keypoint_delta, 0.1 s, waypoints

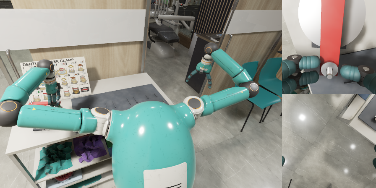R 427 548 870, 0 100 0, -88 0 48, 126, tips 0 -75 146, 12 74 147, -12 74 147. L -443 634 690, 0 100 0, -14 0 99, 26, tips 0 23 130, 12 -19 131, -12 -21 131. Base. Camera 810, 5 61 79, 100 -8 0

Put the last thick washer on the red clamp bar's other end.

R501500501499500500497500496 L500499500499501505501501496t500501500i500497500m500498500 B500501500
